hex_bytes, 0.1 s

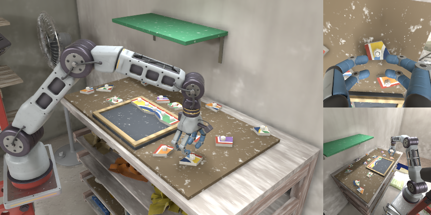R 100 653 914, -1 100 0, -70 -1 -72, 35, tips 18 -25 130, 18 26 130, -18 25 131, -18 -25 131. Base. Camera 712, 0 47 88, 100 0 0

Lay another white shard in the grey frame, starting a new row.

80A800806800800800B9C800800800800800800800800800800800800800800800
